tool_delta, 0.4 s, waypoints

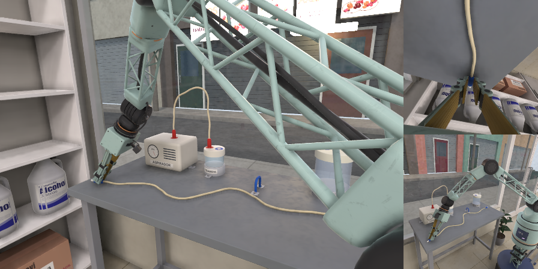R -424 405 954, -55 82 15, -28 0 -96, 16. Base. Camera 435, -1 24 97, 100 3 0

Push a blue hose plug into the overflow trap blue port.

R500499496500500500484 B500500500
